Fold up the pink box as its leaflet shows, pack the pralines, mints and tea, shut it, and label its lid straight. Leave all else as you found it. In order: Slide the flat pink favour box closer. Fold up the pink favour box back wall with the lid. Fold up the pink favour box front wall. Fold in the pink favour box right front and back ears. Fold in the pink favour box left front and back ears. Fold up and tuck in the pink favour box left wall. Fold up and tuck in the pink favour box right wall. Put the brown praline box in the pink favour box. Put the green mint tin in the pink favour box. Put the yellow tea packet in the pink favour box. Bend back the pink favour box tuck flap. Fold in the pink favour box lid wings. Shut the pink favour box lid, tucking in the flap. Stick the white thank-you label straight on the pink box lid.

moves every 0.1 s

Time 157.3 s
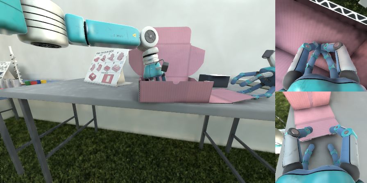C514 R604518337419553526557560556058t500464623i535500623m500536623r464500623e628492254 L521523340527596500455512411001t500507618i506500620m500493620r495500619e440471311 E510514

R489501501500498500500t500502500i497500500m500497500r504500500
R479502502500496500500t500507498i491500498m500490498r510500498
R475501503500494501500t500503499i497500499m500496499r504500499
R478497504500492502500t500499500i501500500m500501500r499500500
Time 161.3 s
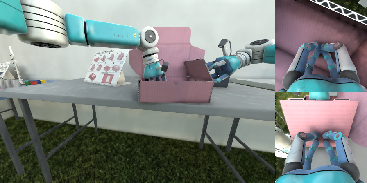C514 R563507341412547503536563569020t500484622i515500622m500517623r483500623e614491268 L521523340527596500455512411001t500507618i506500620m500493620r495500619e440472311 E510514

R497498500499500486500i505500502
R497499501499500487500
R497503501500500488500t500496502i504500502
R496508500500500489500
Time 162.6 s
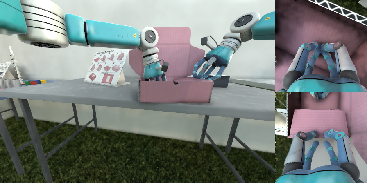C514 R562507342442582504561540569025t500479625i518500622m500518623r482500623e613477272 L521522340527596500455512411001t500507618i506500620m500493620r495500619e440472311 E510514

R497508501498500493500t500492499i514500503m500510500r490500500
R495507501498500486500t500491499i516500503
R493507501498500483500t500494499i518500503
R492507501498500483500t500499499i519500504
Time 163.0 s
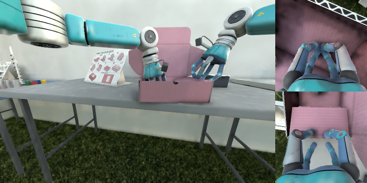C514 R562507342456590503566530568042t500472623i519500620m500526623r474500623e610473274 L521522340527596500455512411001t500507618i506500620m500493620r495500619e440472311 E510514

R491509501498500483500t500501500i521500505
R491511501497500483500i523500507
R491514501497500483500i525500508
R490518501497499483500i528500508
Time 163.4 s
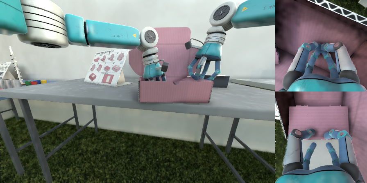C514 R561507342479598503573514567043t500472623i518500617m500528623r472500623e604468278 L521523341527596500455512411001t500507618i506500620m500492620r494500619e440472311 E510514

R490524500497499483500i531500509
R492529500497499484500i533500510 Lm500509496r506500497
R499516501499500490500i505500502
Ri487500498
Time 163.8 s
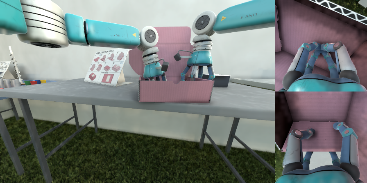C514 R558514342499600501574500568043t500472623i547500627m500528623r472500623e598467281 L521522340527596500455512411001t500507618i506500620m500493620r494500619e440471311 E510514

R501502500t500501500i482500497
R501502501499500499500t500501500i486500497
Li493500496
R501502500 Lt500499501
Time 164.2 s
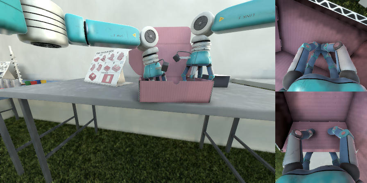C514 R558514342500600500574500568043t500472623i530500624m500528623r472500623e597467281 L521522340527596500455512411001t500507618i506500620m500493620r494500619e440471311 E510514

Rm500495500r504500500 Lm500508496r505500497
R503501500m500494500r505500500
R504499500r505500500
R505498500m500494500r505500500
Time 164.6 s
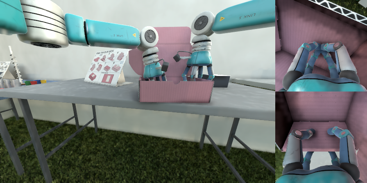C514 R559514341500600500574500568038t500472624i530500624m500523624r476500623e597467281 L521522340527596500455512411001t500507618i506500620m500493620r494500619e440471311 E510514

R505499500m500494500r505500500
R505499500m500494500r505500500
R505499500m500494500r505500500
Rm500494500r505500500 Lt500500501i494500497m500507497r504500498
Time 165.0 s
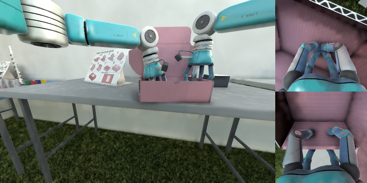C514 R560514341500600500573500568033t500471624i530500624m500517624r481500623e598467280 L521522340527596500455512411001t500507618i506500620m500493620r494500619e440471311 E510514

Rt500502499m500494499r505500500
Rm500494499r506500499
Rm500498499r506500499 Li494500496
hold
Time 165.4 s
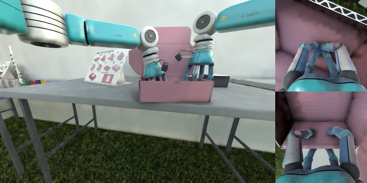C514 R560514341501600500574499568030t500470624i530500624m500513624r487500623e598467280 L521522340527596500455512411001t500507618i506500620m500493620r494500619e440471311 E510514

Rt500508497i490500496m500490495r507500496
Rt500520491i472500487m500474483r523500484
Rt500531483i458500473m500463467r535500469
R501498501t500532481i455500468m500461462r537500464 Lt500499500i493500496m500508496r506500497
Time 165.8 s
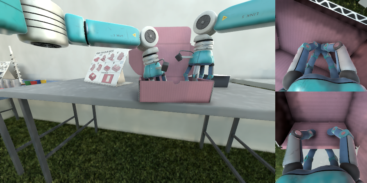C514 R560514341500600500574500568023t500474622i529500623m500510622r490500622e598467280 L521522340527596500455512411001t500507618i507500620m500493620r494500619e440471311 E510514

Rt500528484i458500472m500464467r534500470
Rt500529483i457500469m500462463r536500466 Li492500496
R499498500t500521487i466500475m500464463r534500466 Lt500497500i491500495m500510495r507500496
Rt500518489i469500477 Lt500496499i489500493m500511494r509500495
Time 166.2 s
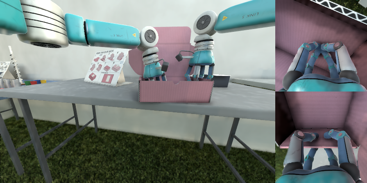C514 R561514341501600500574499568010t500483619i518500620m500507621r493500620e598467280 L521522340527596500455512411001t500507618i506500620m500493620r494500619e440471311 E510514

Ri469501477
hold
Rt500516491i471501481m500468470r530501472 Li490500494
R500500500t500510495i478502487m499474478r524501480
R501502500t500505498i486502493m499480485r518502487
R501504501t500502500i490502496m499484489r514502491
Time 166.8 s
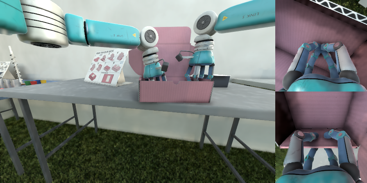C514 R561514341501600500573499568011t500482619i518500620m500507621r493500620e598467280 L521522340527596500455512411001t500507618i506500620m500493620r494500619e440471311 E510514

R501506501t500498501i496503499m498489493r509502494
Ri496503499m498489494r509503495
R500506500t500498501i498503500m498491495r507503496
R500505500t500498501i499503500m498492496r506503497
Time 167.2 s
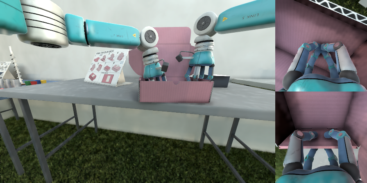C514 R561514342500600500574500568014t500480621i519500621m500507621r493500620e598467280 L521523340527596500455512411001t500507618i506500620m500493620r494500619e440472311 E510514

Rt500498501i500503500m498493496r505503497
Rt500498501i501503500m498494497r504503498
Rt500499500i501503500m498494496r503500498
Rt500502499i498503499m498490494r506500497 L499510500
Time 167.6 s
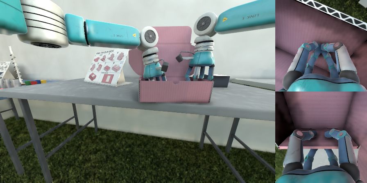C514 R561515342500600500574500568016t500477622i521500621m500507621r493500620e598467280 L521522340527596500455512411001t500507618i506500620m500493620r494500619e440471311 E510514

R500502500t500511495i485500493m500484489r515500491 L499499500
R500500500t500517492i476500487m500476482r522500483 L500484500499499501500e502487499
R500498500i477500487m500476481r522500483 L500464500t500497500i491500495m500510495r508500496
Rt500513493 L500450499500499500500t500506504i507500503m500494503r492500504
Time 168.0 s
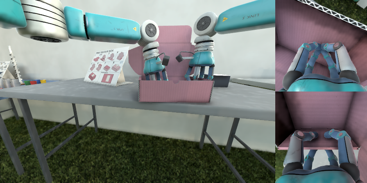C514 R561515341500600500573500568012t500481621i519500620m500506620r494500620e598467280 L521516340526597499456511411001t500508619i506500620m500493620r494500619e440467310 E510514

R500498499t500507497i485500493m500483489r515500490 L498450498500499500500
Ri486500494r514500491 L498468499500499500500
Ri486501493m500482488 Lt500502501
Ri486501493r515500490 Lr499500501
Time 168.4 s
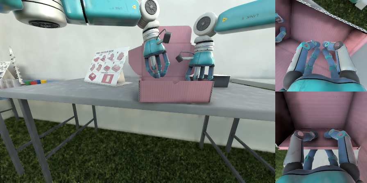C514 R561515342500600500574500568012t500480621i519500620m500506620r494500620e598467280 L520502340526597499457511410013t500513623i512500623m500487623r487500623e441460309 E510514

L500498499
R500498498 L499489499
R499497498i486501493 L499476499499498500500
Ri486501493 L491473497496491498500
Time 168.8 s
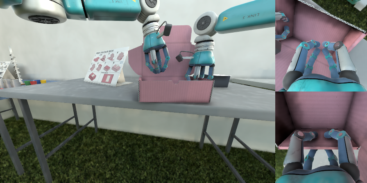C514 R561515341500600500574500568012t500480621i519500620m500506620r494500620e598467280 L520496339527596499459510409013t500514623i513500623m500487623r487500623e441457309 E510514

Ri486502493 L479478493492483496500
R501499502500501500500i486502493 L470486492489477495500
R503499505500503500500i486502493 L469490491489475495500
R505499507500505500500i485502493m500481487 L470492490489475495500
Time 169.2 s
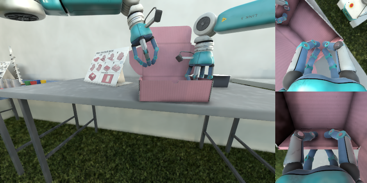C514 R562515343500600500575500566012t500480621i519500620m500506620r494500620e598467280 L508491336535594495492497400013t500514623i513500623m500487623r487500623e427456309 E510514

R505499508500506500500t500509496i484502492m500480486r516500489 L470492489489476495500
R505498508500505500500t500507496i486502493m500482487r515500490 L470492490488476495500
R505498508501505500500i486503493 L470492490488475495500
R504499508501505500500i486503493 L470492490489475495500
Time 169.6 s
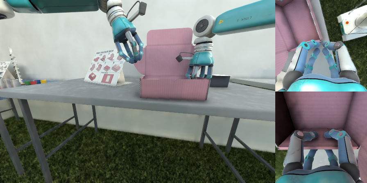C514 R564515347500600500580500559012t500480621i519500620m500506620r494500620e595467281 L495488332545589494528479406013t500514623i513500623m500487623r487500623e409456306 E510514

R505499508500505500500i486503493 L470492490489476495500
R505498508500505500500t500507497i486503493 L471492490489476495500e461495482
R504498508500506500500i486503493 L471492490488476495500
R503498505i486503493 L470491489488476495500
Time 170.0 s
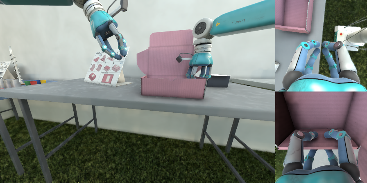C514 R566515350500600500585500553013t500480621i519500620m500506620r494500620e591467283 L482485328554584496556462426013t500514623i513500623m500487623r487500623e392455299 E510514

Ri486503493 L470492489489476495500
Ri486504493 L480494492492482497500
Ri486504493 L492497496
R501499500i486504494
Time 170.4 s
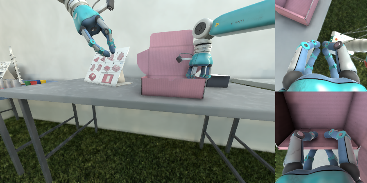C514 R566515351500600500585500553013t500480621i519500620m500506620r494500620e590467283 L476483326557582500568453443013t500514623i513500623m500487623r487500623e382454292 E510514

Ri486504494 L500499500
Rt500506497i487502494m500483488r513500491 Lt500502500i502500500m500498500r498500500
Rt500503499i494502498m500492496r506500497 L495498496495496499500t500510500i511500500m500490500r490500500
Rt500499500i501500500m500501500r499500500 L488499492488489498500t500518500i519500500m500481500r481500500
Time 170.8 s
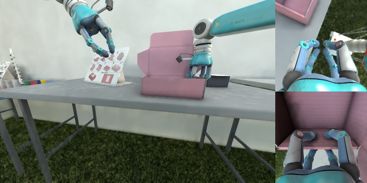C514 R566515351500600500585500553013t500480621i520500621m500506621r493500620e590467283 L474483325558581498569449449023t500519623i517500623m500483623r483500623e382454291 E510514

Rt500498500i502500500m500502500r498500500 L483499490483485498500t500517500i518500500
R499497499t500497500i503500500m500503500r497500500 L483499489482485498500
R500497500t500496500i503500500m500503500r497500500 L484500489482485498500t500504500m500494500
R500496500t500489501i511500501m500517501r483500502 L483500488482485498500
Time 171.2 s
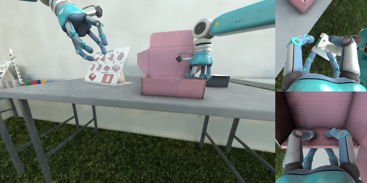C514 R566514351500600500585500553021t500476621i523500621m500510621r490500620e590466283 L467483320562578490576437481051t500533623i532500623m500468623r468500624e375454286 E510514

R500485499t500489501i513500501m500524501r478500502 L483500488482485498500
R500470499t500493501i510500501m500520501r481500502 L483499489483485498500
R503464499504505502500t500498501i503500501m500512501r488500501 L483499489483484498500
R506467498509512505500m500505501 L483499488482484498500
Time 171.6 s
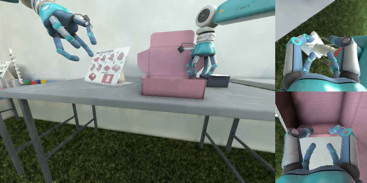C514 R567503351498600504588500548051t500467623i534500623m500531622r469500623e591462282 L460483316568572486574434516052t500533623i533500623m500467623r468500624e369454278 E510514

R511477498513517508500 L484500488482485498500
R513486498515519509500 L484499489482485498500
R514491498515520510500 L483500489482485498500
R515491499516521510500 L483499489483485498500
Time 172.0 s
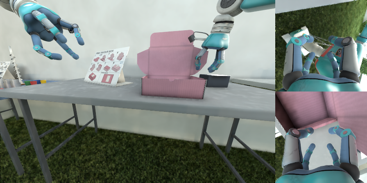C514 R572497351489596527598505522051t500467623i533500623m500532623r468500623e607461274 L453484311574566483564441549052t500533623i533500623m500467623r468500624e363453269 E510514

R517491500516521510500 L483499488483485498500
R518491500516521510500 L484499488482485497500
R520490502515521510500 L484500488482485497500
R521489503515521510500 L483500488482485498500
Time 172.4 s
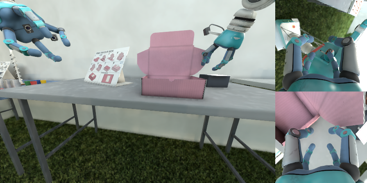C514 R581493353489585552598518493051t500467623i533500623m500532623r468500623e620463264 L446484306580558484548455576052t500533623i533500623m500467623r468500624e359451259 E510514

R524488505516521510500 L483499488482485498500
R526487507516521510500 L483500488482485498500
R527486510515521510500 L483500489483485498500
R528485512515521510500 L484499489483485498500
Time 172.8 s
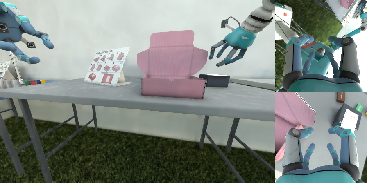C514 R592487357497569572588536469051t500467623i533500623m500532623r468500623e627465257 L439484302585551488527477594052t500533623i533500623m500467623r468500624e357448247 E510514

R528485513515521510500 L484499488482485498500
R527485515515521510500 L484499488482485498500e499495474
R525486517515522510500 L488500492488490499500
R522486517515522510500 L495499496495496499500
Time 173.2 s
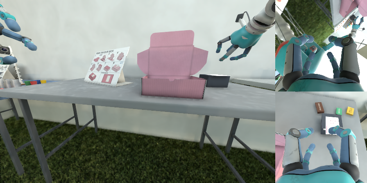C514 R604481364513552584569556454051t500467623i533500623m500532623r468500623e629467256 L433484298588547493509497600052t500533623i533500623m500467623r468500624e357445237 E510514

R515490512511515507500
R506495505
hold
R499498499
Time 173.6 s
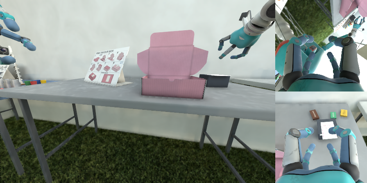C514 R607480367519547586562562452051t500467623i533500623m500532623r468500623e628469257 L433484298588547493509498600052t500533623i533500623m500467623r468500624e357445237 E510514

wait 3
R500498498
hold
R500498498
R500498499
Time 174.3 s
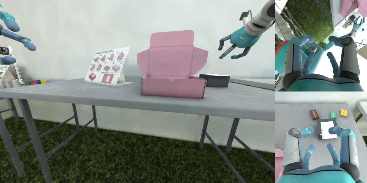C514 R607479366519547586562562452051t500467623i533500623m500532623r468500623e628469257 L433484298588547493509498600052t500533623i533500623m500467623r468500624e357445237 E510514

hold
R504500495498498499500t500494500i507500500m500507500r493500500 L506497500500500502500t500499500i499500500m500501500r502500499
R515505481491492496500t500485500i515500500m500515500r485500500 L526493502501501509500t500493498i491500498m500509498r510500497
R527509467485485494500t500478500i522500500m500523500r477500500 L545489502502501516500t500497500i497500500m500503500r502500500
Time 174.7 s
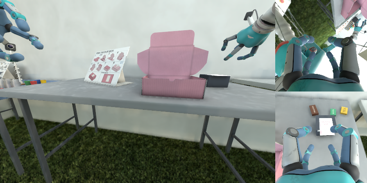C514 R611481361514554583568555452069t500458623i541500623m500541623r459500623e630467253 L440483299584554492510498599045t500529622i529500622m500471622r472500622e357446240 E510514

R531511462483482493500t500474500i527500500m500527500r473500500 L553487503502501519500t500492498i490500497m500510497r510500497
R530511462482481493500t500482500i521500500m500521500r479500500 L553487503502501518500t500501501i501500501m500498501r497500501
R529512463481481493500t500489500 L553487504502500517500i502500501e525508571
R530511463482481493500 L553486504503499518500e538499572
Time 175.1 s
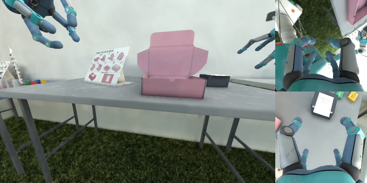C514 R624487345500573568585536461115t500436623i564500623m500564624r436500623e637463240 L463478300566575493513498599043t500529623i528500623m500472623r472500623e363450266 E510514

R531511462482481493500 L553486503503500518500e551490569
R530511462482482493500 L553487503502500518500e562482561
R529511463482482493500 L553488504502500518500
R530512463482481493500 L554488503502500518500
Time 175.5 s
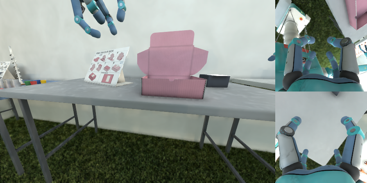C514 R637493328493589545596519479117t500435623i565500623m500565624r435500623e639461234 L485473302543590496514498599045t500529623i529500623m500470623r471500623e388443292 E510514

R530512463482481493500 L554488502502501518500
R530511463482482492500 L554487502502501517500
R530511463482482492500 L554487502502501517500
R529511464482482492500 L553488502502501518500
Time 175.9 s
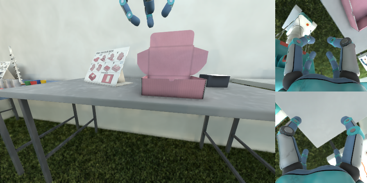C514 R650499312494598518600505503117t500435623i565500623m500565624r435500623e640460232 L508468304517598498515499599045t500529623i529500623m500470623r471500623e423433301 E510514

R529511464482482493500 L553488503502501518500
R525509469484484494500 L547489502502501515500
R514505482491491496500 L526494500
L507498499501500502500
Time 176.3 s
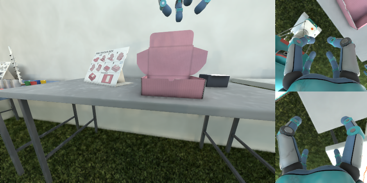C514 R658503301500600500598500521117t500435623i565500623m500565624r435500623e639461232 L523465304500600500516500599045t500529623i529500623m500470623r470500623e452429295 E510514

hold
hold
hold
L499498500
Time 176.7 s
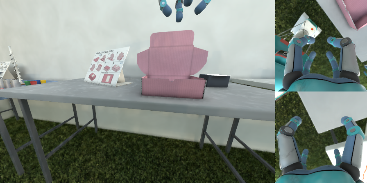C514 R658503301500600500598500521117t500435623i565500623m500565624r435500623e640461232 L523466304500600500516500599045t500529623i529500623m500470623r470500623e453429295 E510514

R499498500
hold
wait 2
R499495499 L500495498
R499488499e500493500 L500489498e499490498
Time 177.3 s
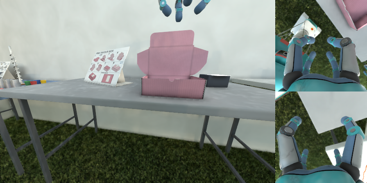C514 R658502301500600500598500520117t500435623i565500623m500565624r435500623e640460232 L523465305500600500516500599045t500529623i529500623m500470623r470500623e453429295 E510514

R500480499e499486500 L500480498e499482497
R500474498501500500500e499481500 L500474498e500477496
R500472499e498480501 L500472499e501477496
R500470500e497479503 L500471500e501477495
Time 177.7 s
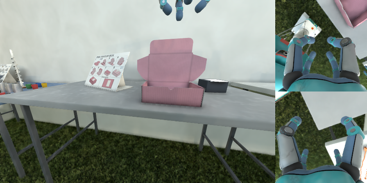C514 R658502302500600501598500520117t500435623i565500623m500565624r435500623e639463233 L523465304500600500516500599045t500529623i529500623m500470623r470500623e453429293 E510514

R500473499e498479502 L500473499e500478496
R499476499e498479501 L499476499e500479497
R500478499e498480502 L500478499e500480498
R500478500e498480502 L500479500e500481498
